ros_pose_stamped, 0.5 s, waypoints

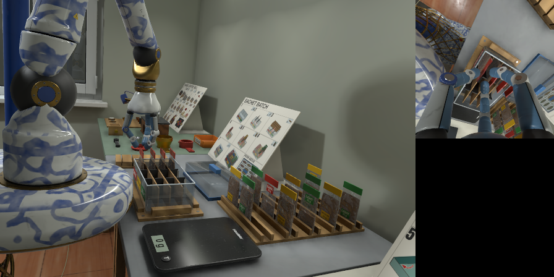R 235 286 143, 0 3 -100, 96 29 1, 21, tips 0 -19 147, 16 9 147, -16 10 147. Base. Camera 316 -609 367, 11 97 -21, 99 -10 9
pose: {position: {x: 0.2345, y: 0.2857, z: 0.1426}, orientation: {x: -0.596, y: -0.803, z: -0.011, w: 0.008}}
gripper: {position: 0.0214}
thumb: {thumb_x: 0.0000, thumb_y: -0.0186, thumb_z: 0.1468}
index: {index_x: 0.0163, index_y: 0.0092, index_z: 0.1468}
middle: {middle_x: -0.0162, middle_y: 0.0095, middle_z: 0.1466}
base: {forward: 0.0000, left: 0.0000, turn_left: 0.000}

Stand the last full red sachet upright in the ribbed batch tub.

pose: {position: {x: 0.2367, y: 0.2840, z: 0.1381}, orientation: {x: -0.609, y: -0.793, z: -0.003, w: 0.003}}
gripper: {position: 0.0216}
thumb: {thumb_x: 0.0000, thumb_y: -0.0180, thumb_z: 0.1467}
index: {index_x: 0.0158, index_y: 0.0089, index_z: 0.1468}
middle: {middle_x: -0.0165, middle_y: 0.0099, middle_z: 0.1466}
base: {forward: 0.0000, left: -0.0006, turn_left: 0.000}
